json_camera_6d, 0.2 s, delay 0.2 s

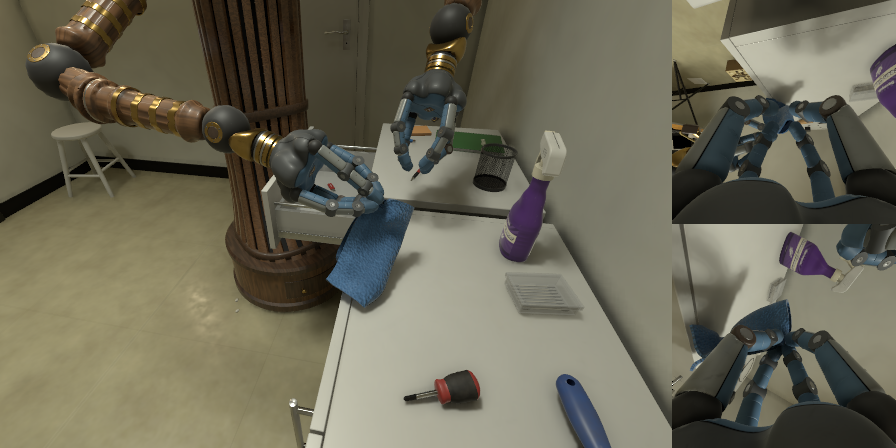R 58 -44 541, 89 44 -12, 12 -47 -87, 1, tips 0 -15 178, 11 3 178, -2 6 182, -13 0 179. L 161 -125 649, -25 97 -2, 87 24 43, 28, tips 0 24 179, 24 0 179, 0 -24 179, -24 0 179. Camera 1223, -1 -81 -59
{"right": {"position": [0.058, -0.044, 0.541], "rotation": [0.436, -0.765, 0.474, 0.116, -0.475, -0.872], "gripper": 0.001, "thumb": [0.000, -0.015, 0.178], "index": [0.011, 0.003, 0.178], "middle": [-0.002, 0.006, 0.182], "ring": [-0.013, 0.000, 0.179]}, "left": {"position": [0.161, -0.125, 0.649], "rotation": [-0.426, -0.091, 0.900, 0.869, 0.237, 0.435], "gripper": 0.028, "thumb": [0.000, 0.024, 0.179], "index": [0.024, 0.000, 0.179], "middle": [0.000, -0.024, 0.179], "ring": [-0.024, 0.000, 0.179]}}

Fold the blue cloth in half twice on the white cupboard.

{"right": {"position": [0.065, -0.047, 0.582], "rotation": [0.409, -0.653, 0.638, 0.241, -0.597, -0.765], "gripper": 0.000, "thumb": [0.000, 0.015, 0.157], "index": [-0.031, 0.000, 0.142], "middle": [0.000, -0.044, 0.140], "ring": [0.031, 0.000, 0.142]}, "left": {"position": [0.161, -0.125, 0.649], "rotation": [-0.426, -0.090, 0.900, 0.869, 0.237, 0.435], "gripper": 0.028, "thumb": [0.000, 0.024, 0.178], "index": [0.024, 0.000, 0.179], "middle": [0.000, -0.024, 0.180], "ring": [-0.024, 0.000, 0.179]}}
